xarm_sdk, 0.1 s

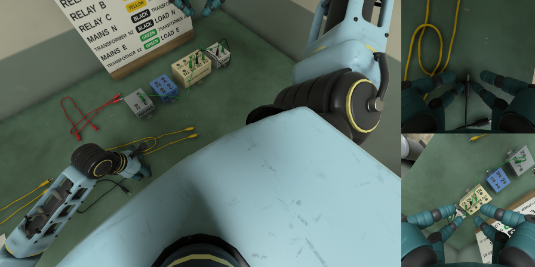R 459 -333 330, 0 0 -100, 68 73 0, 33, tips 19 -24 109, 19 24 109, -19 17 131, -19 -17 131. L 318 59 19, -2 -22 -98, -100 2 1, 32, tips 19 24 109, 19 -24 109, -19 -14 131, -19 15 131. Base. Head -40 68. Camera 97 -39 595, 29 -24 -93, -64 -76 0
right.set_servo_cartesian([459.0, -333.4, 330.2, -179.7, 0.1, 137.3])
right.set_gripper_position(248)
right.move_thumb(18.6, -24.3, 108.9)
right.move_index(18.6, 24.4, 109.3)
right.move_middle(-18.6, 16.9, 130.8)
right.move_ring(-18.6, -16.5, 130.7)
left.set_servo_cartesian([317.5, 59.0, 19.4, 179.4, -12.7, -91.3])
left.set_gripper_position(243)
left.move_thumb(18.6, 23.9, 109.4)
left.move_index(18.6, -24.2, 109.2)
left.move_middle(-18.6, -14.4, 130.7)
left.move_ring(-18.6, 15.5, 130.7)
base.move(0.0, 0.0, 0.0)
head.move(-40.1, 67.6)

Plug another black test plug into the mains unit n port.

right.set_servo_cartesian([458.7, -332.1, 330.8, -179.6, 0.2, 137.3])
right.move_index(18.6, 24.5, 109.4)
right.move_middle(-18.6, 16.8, 130.8)
right.move_ring(-18.6, -15.7, 130.0)
left.set_servo_cartesian([317.3, 71.3, 24.7, 179.5, -36.2, -93.3])
left.move_thumb(18.6, 24.0, 109.5)
left.move_index(18.6, -24.4, 109.3)
left.move_middle(-18.6, -16.0, 131.2)
left.move_ring(-18.6, 15.4, 130.8)
base.move(0.0, -0.1, 0.0)
